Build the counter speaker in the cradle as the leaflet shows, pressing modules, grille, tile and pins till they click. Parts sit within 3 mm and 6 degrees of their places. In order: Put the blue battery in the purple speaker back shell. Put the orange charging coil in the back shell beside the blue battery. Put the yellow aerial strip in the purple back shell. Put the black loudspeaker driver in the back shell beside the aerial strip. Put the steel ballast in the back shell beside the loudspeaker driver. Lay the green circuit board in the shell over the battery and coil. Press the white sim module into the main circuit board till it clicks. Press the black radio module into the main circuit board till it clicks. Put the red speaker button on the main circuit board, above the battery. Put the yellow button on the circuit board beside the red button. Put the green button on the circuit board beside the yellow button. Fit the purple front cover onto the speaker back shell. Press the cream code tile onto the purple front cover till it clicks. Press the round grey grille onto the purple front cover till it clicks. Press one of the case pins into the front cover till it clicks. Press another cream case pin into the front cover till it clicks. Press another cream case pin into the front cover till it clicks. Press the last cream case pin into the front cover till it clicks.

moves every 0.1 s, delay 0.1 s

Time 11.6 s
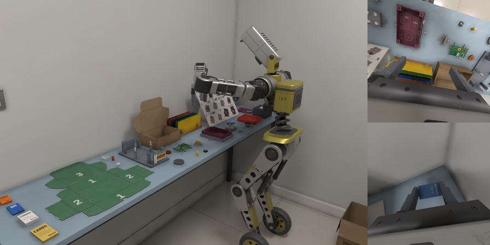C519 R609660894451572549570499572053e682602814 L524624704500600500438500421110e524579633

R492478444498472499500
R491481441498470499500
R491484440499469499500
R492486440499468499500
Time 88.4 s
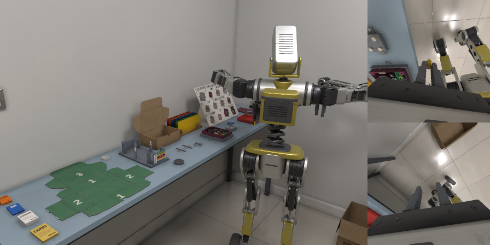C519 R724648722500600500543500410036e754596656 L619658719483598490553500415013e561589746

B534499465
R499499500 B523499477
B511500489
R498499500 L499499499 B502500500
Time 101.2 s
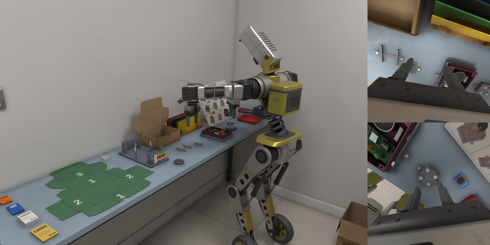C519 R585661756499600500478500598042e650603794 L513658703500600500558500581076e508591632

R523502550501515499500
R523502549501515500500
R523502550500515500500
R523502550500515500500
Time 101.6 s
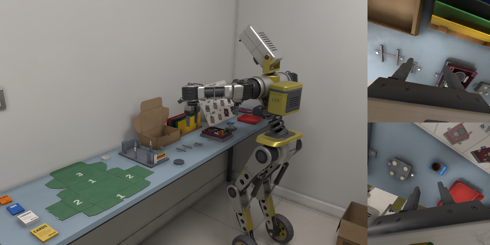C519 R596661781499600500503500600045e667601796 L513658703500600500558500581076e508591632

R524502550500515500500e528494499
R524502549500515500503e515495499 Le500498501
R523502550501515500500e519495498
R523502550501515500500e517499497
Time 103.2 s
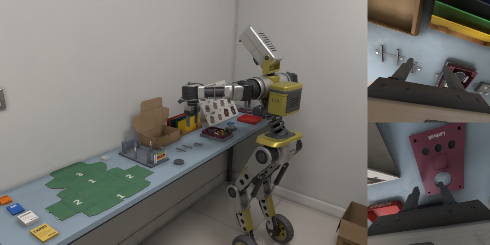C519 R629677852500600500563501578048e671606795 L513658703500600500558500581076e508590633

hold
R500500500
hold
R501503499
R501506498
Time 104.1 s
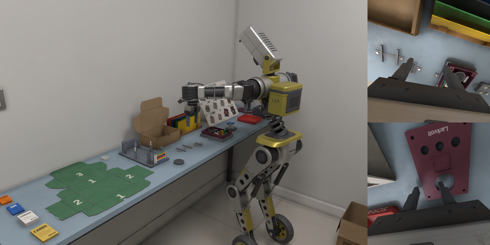C519 R629681851501600500563500578048e671608795 L513658703500600500558500581076e508590633

hold
R500500500
R501500500500500500460
R501500500500500500460
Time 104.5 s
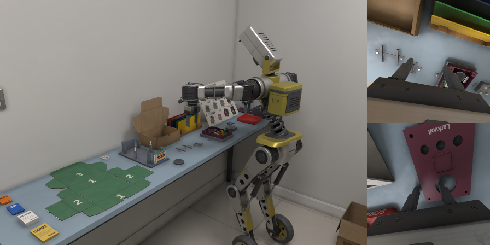C519 R629682851501600500563500578048e670608795 L513658703500600500558500581076e508590633

R500500500500500500466
hold
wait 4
R500486500
R500471500
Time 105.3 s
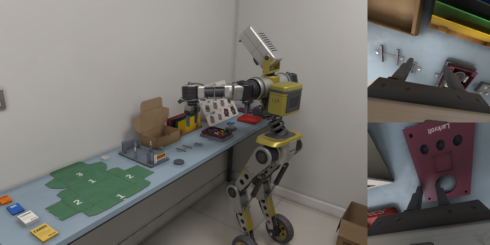C519 R629682851501600500563500578032e671607795 L513658703500600500558500581076e508590633

R499458498500499501500
R498451494500497501500
R497447488501494501500
R495448481501491502500
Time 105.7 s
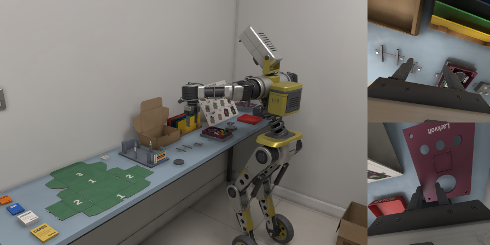C519 R629660848499600501559500581032e679599796 L513658703500600500558500581076e508590633

R492452472501487503500
R488458464501482503500
R480466460501475503500e513487497
R473473458500468502500
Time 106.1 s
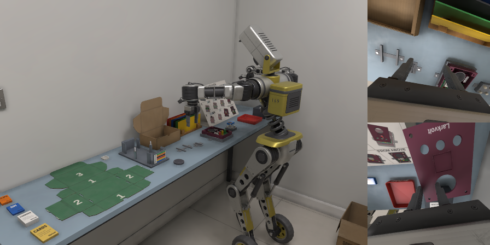C519 R625643836495600503540500592032e687592794 L513658703500600500558500581076e508590633

R467481457499464500500
R463487457499461499500
R462492456500459499500
R463496456500459499500
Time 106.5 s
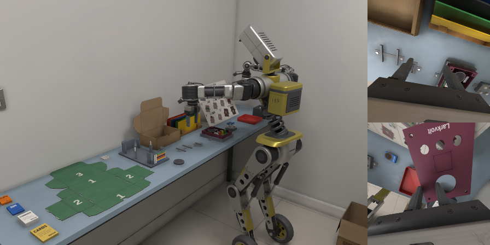C519 R608635815495600499478500597032e680590796 L513658703500600500558500581076e508590633

R464501455500460499500
R465504454501460498500e468498503
R467507454501460498500e466499502
R468508454501461499500e465500500 Le500499500
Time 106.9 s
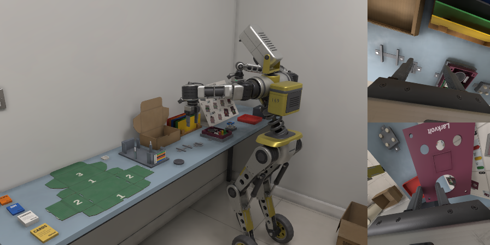C519 R593636795499600498425500567032e666590797 L513658703500600500558500581076e508589633

R468509454501462500500
R468510454501463500500
R469510453501464500500
R470510453501465500500
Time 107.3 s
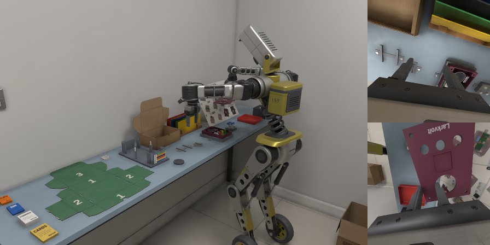C519 R581640777500600500403500523032e649591795 L513658703500600500558500581076e508589633

R470510453500465500500
R470510452500466500500
R470510452500467501500
R470511452499467501500
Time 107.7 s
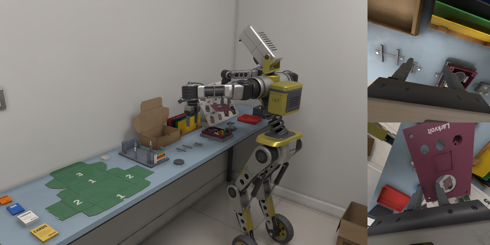C519 R568644756501600501404501471032e630593788 L513658703500600500558501581076e508589633

R471514453499468500500
R473518455500471500500
R477530463500476501500
R483541472499482501500
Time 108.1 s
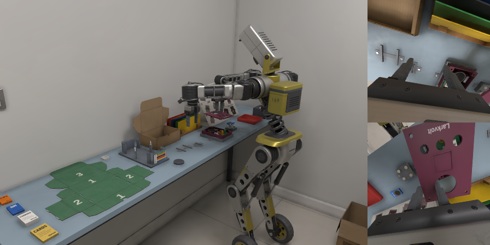C519 R555654734500600501430501428032e614598776 L513658703500600500558500581076e508589633

R491541485499490500500
R497533494500496500500
R499518499
hold
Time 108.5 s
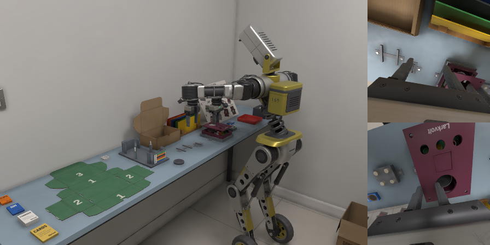C519 R553668730501600500438501422032e611605771 L513658703500600500558500581076e508589633

hold
R501500501
hold
R500504501
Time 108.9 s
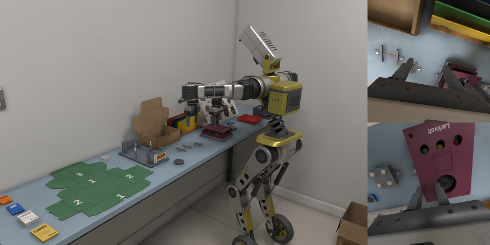C519 R553668730500600500437500422032e611605771 L513658703500600500558500581076e508589633

R499508501499501500500
R499509500
R500508500
R500506500
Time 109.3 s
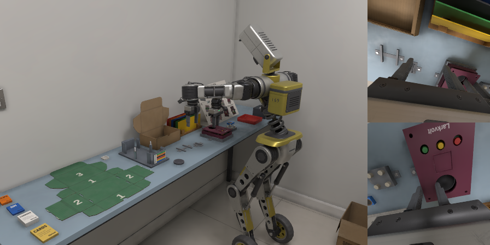C519 R553672731500600500437500423032e612607771 L513658703500600500558500581076e508589633

R500505500
R500504500
R500503500
hold
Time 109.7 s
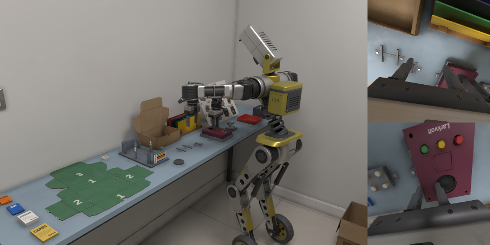C519 R553673731500600500437500422032e612607771 L513658703500600500558500581076e508589633

hold
R500502500500500500511
R500501500
R500500500 L500500500
R500498500
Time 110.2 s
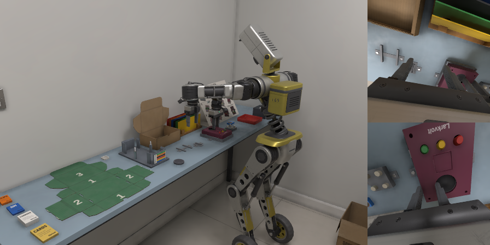C519 R553673731500600500437500422032e612607771 L513658703500600500558500581076e508589633

R500489500
R501477501
R502466504500502500500
R504461510500506500504
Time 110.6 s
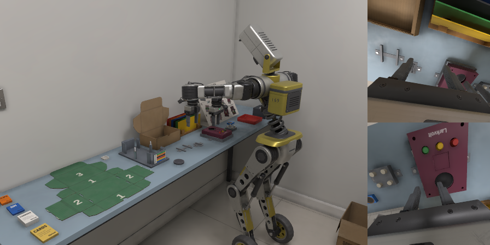C519 R553662732500600500435500424047e612603773 L513658703500600500558500581076e508589633

R509469521500514500500
R514481532500522500504
R517489539500530499500
R517491541500536499500
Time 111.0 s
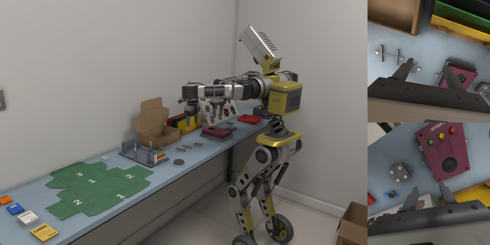C519 R558654744500600500415500447051e620597781 L513658703500600500558500581076e508589633

R517492541500538500500
R518493541500538500500
R519493542500537500500
R518492542500535500500
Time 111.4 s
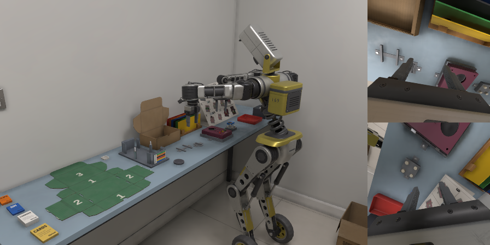C519 R566651762500600500400500501051e633596789 L513658703500600500558500581076e508589633

R515493536500527499500
R511495527500518499500
R506498514500509500500
hold
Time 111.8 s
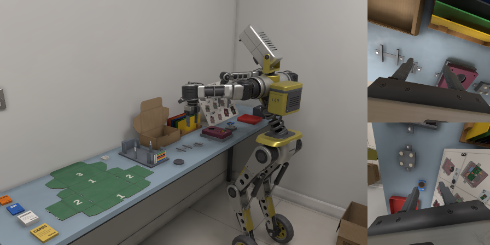C519 R571648774500600499405500531051e641595793 L513658703500600500558500581076e508589633

R500500500
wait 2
B500500503
B500500508
B500500514
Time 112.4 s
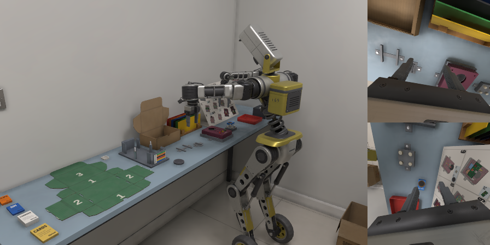C519 R570648774500600500405500530051e640595793 L513658703500600500558500581076e508589631

B500500521
B500500527
L500500499 B500500532
R500500499 B500500537
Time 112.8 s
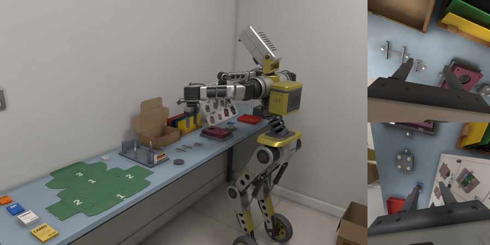C519 R564648769500600500403500523051e631595793 L511658694500600500552500585076e512589622

B500500543
B500500548
R499500500 B500500553
B500500558
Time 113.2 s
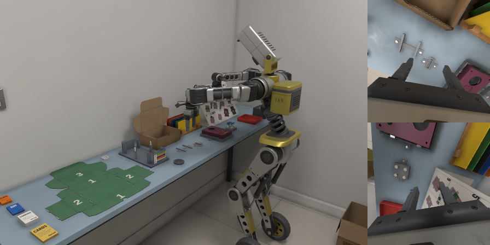C519 R552648759500600500400500510051e614595792 L510658678500600500540500592076e522589605

L500500499 B500500562
B500500566
B500500570
R500500499 B500500573
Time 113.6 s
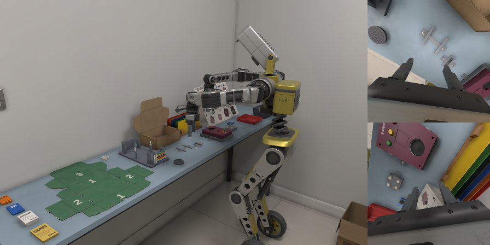C519 R536648740500600500401500488051e592595786 L513658651500600500519500598076e538589585

L500500500500499500500 B500500576
B500500578
B500500580
B500500582
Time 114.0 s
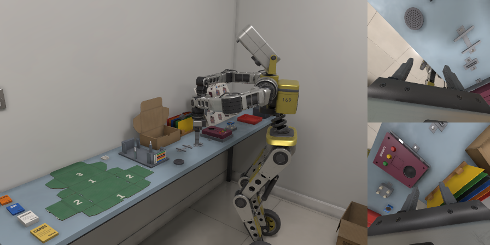C519 R525648719500600500405500468051e567595774 L521658628500600500498500600076e563589566

B500500584
B500500585
B500500586
B500500585
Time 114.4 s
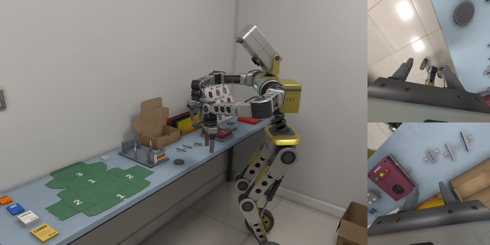C519 R518648691500600500417500445051e545595754 L537658601500600500472500596076e594589552

B500500585
B500500584
B500500583
B500500581
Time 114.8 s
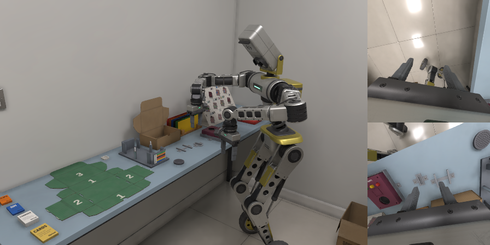C519 R518648661500600500434500425051e528595730 L560658580500600500449500586076e627589547

B500500579
B500500577
B500500574
B500500570
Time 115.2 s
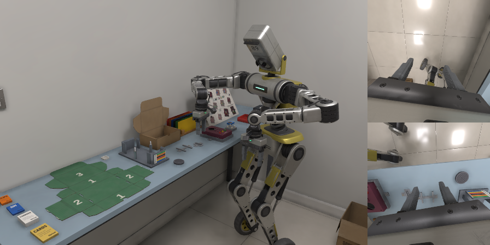C519 R526648635500600500454500411051e519595704 L585658566500600500430500571076e657589549

B500500567
B500500563
B500500559
B500500554
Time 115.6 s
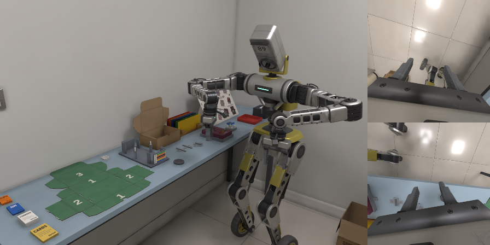C519 R536648615500600500472500404051e516595682 L608658559500600500417500556076e682589557

B500500550
R499500501 B500500545
B500500539
L499500500 B500500533
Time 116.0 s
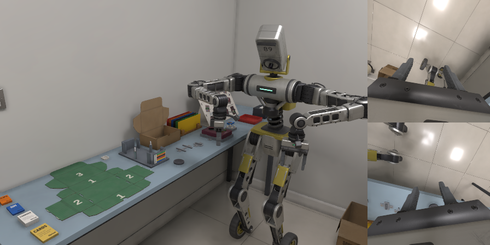C519 R547648601500600500488500401051e516595666 L628658557500600500409500542076e698589565

B500500528
B500500522
B500500516
R499500501 L499500500500501500500 B500500510
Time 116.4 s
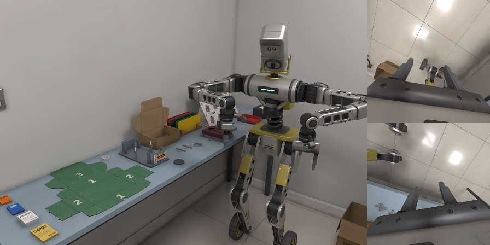C519 R552648596500600500494500400051e517595658 L635658557500600500407500536076e705589570

B500500505
R500500500 B504500501
B512500500
B522500499
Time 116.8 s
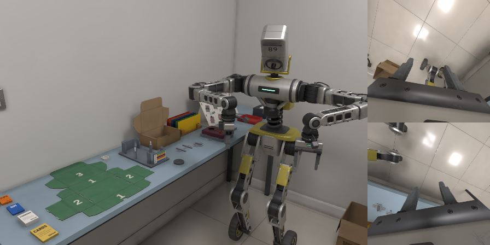C519 R552648593500600500496500400051e516595656 L636658555500600499406500535076e705589569

B531500500
B539500500
B547500500
B554500499
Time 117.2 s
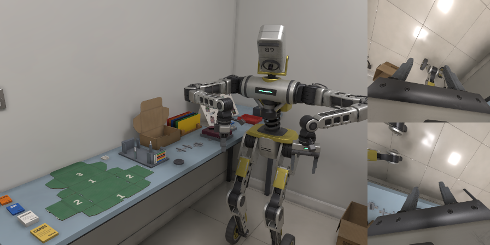C519 R544648582500600500496500400051e506595642 L628658544500600499406500535076e695589555

B559500499
B563500500
B566500500
B568500500
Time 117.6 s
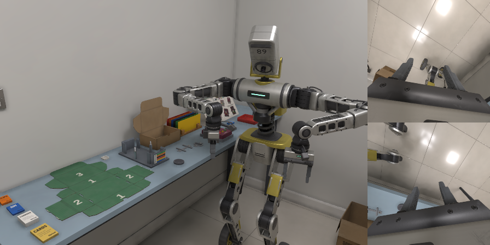C519 R527648558500600500495500400051e490595620 L610658520500600500407500536076e679589533

B569500499
B568500499
B566500500
B563500500
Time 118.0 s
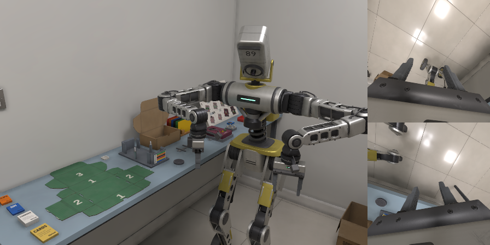C519 R511648537500600500495500400051e473595596 L594658498500600500407500536076e662589509

B559500499
B554500499
B547500500
B539500500
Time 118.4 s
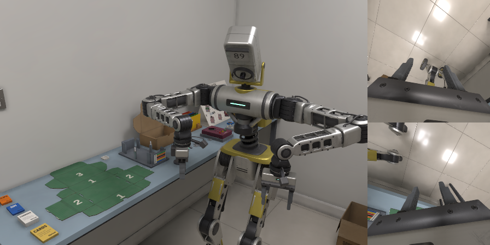C519 R496648516501600500495500400051e459595577 L579658478500600500407500536076e647589489

B531500500
B522500500
B513500500
B505500498
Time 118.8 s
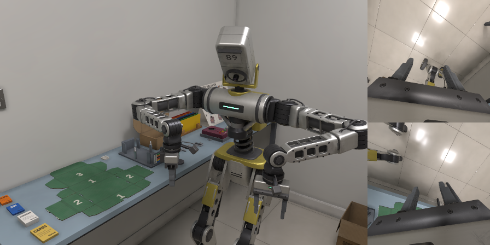C519 R489649506501600500495500400051e453595569 L572658468500600500407500536076e641589481

B501500491
B500500480
R499500500 L499500500 B502500467
B504500454
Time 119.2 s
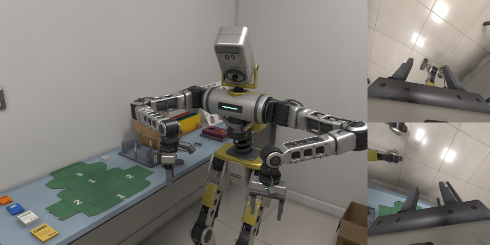C519 R484648510500600500489500401051e452595575 L565658467500600500409500541076e635589477

R499500501 B505500444
R499500501 L499500500 B505500436
B505499430
B505499426
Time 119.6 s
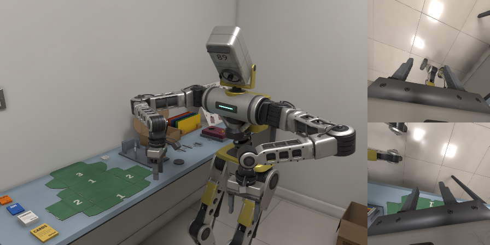C519 R471648523500600500474500404051e450595596 L544658468500600500417500555076e611589464

B505500425
B505500426
L500500500 B505500429
B504500434
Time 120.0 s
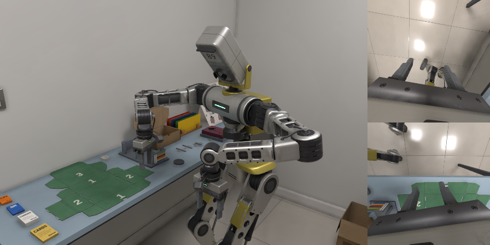C519 R457648545500600500453500412051e453595620 L516658474500600500431500573076e580589456

B504500442
L501500500 B503499452
B503499463
L501500500 B502500475
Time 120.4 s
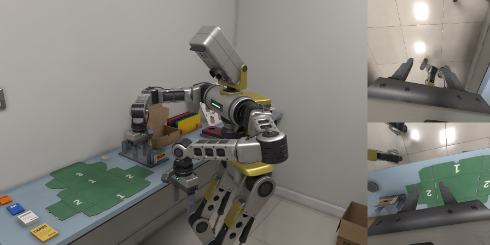C519 R451648563500600500439500421051e458595636 L496658483500600500444500583076e559589454

R500500499 L501500499 B501501488
R501500498 L501500498
L501500499
R500500500
